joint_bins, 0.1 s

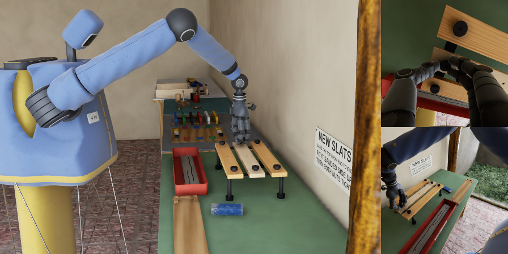R joints 123 -12 -120 85 -55 35 -114, 712 294 142, 0 1 -100, 54 -84 -1, 16, tips 0 -21 176, 15 18 177, -15 17 177. Torso joints 598. Base. Camera 925 -1608 650, -22 95 -23, 97 22 -3

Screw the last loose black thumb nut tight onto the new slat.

124 131 134 128 121 123 159 2 128 128 128 128 128 128 128 128 128 128 128 128 128
